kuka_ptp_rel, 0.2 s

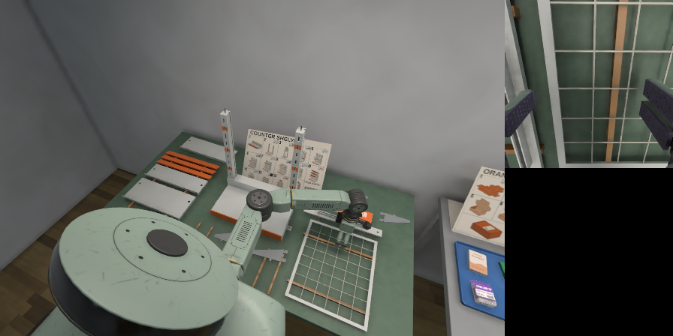R joints -11 89 90 80 91 90 21, 749 -285 780, -1 0 -100, -100 -1 1, 115. Torso joints 618. Base. Camera 58 -198 1796, 64 31 -70, 41 -91 -2

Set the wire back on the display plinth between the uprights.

PTP_REL {A1 0.13, A2 -1.19, A3 0.69, A4 -0.19, A5 1.05, A6 -0.89, A7 0.02}
